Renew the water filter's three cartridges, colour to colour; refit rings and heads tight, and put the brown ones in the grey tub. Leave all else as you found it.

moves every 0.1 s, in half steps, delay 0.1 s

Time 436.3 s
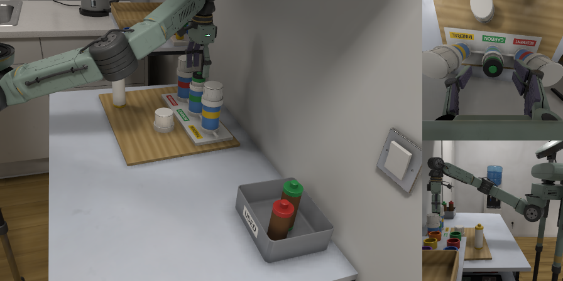C532 R500616540500600500451500587082e449587472

R438486442500488500500
R427510436500488500500
R426540440501486502500
R436566451501486502500
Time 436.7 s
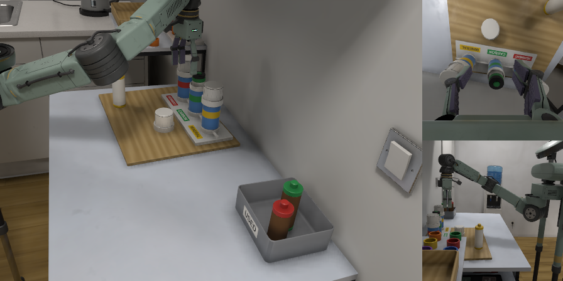C532 R487615528501600500443501582082e444588453

R449586461499486503500
R464598472499486503500e481532441
R479594481501488502500e482514458
R488576488501490502500e491518473
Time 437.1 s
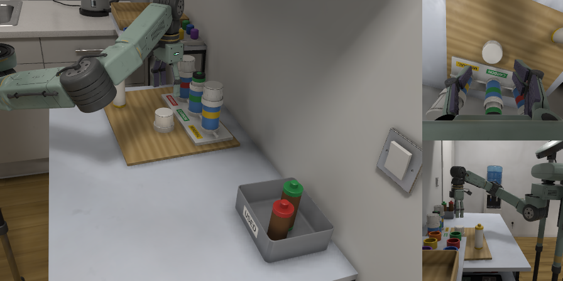C532 R477633520501600500435501576082e440595439

R495550493
R499522498
R500508500500498500500
hold
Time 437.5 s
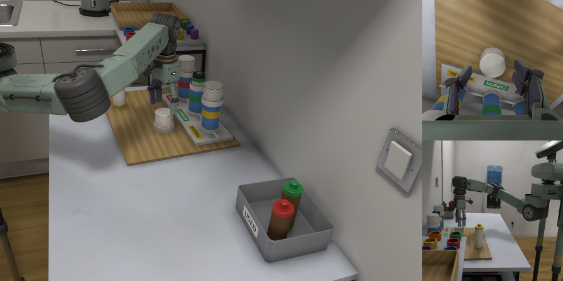C532 R476643519500600500432500573082e440598438

hold
hold
R498518501
R498538501
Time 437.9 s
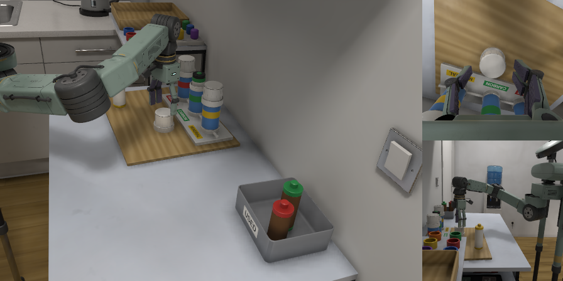C532 R476646519500600500432500573082e440599437

R500544500
R500538500
R500528500
R500518500
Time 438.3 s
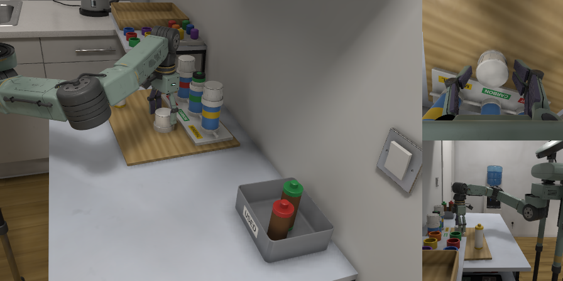C532 R476652519500600500432500573082e441603437

R500510500
hold
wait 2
R500500500500502500466
hold
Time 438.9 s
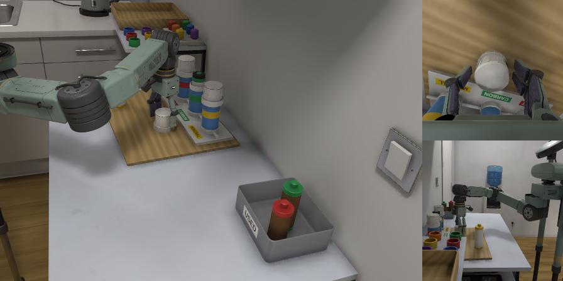C532 R476654519500600500432500574082e441603436

hold
hold
hold
hold
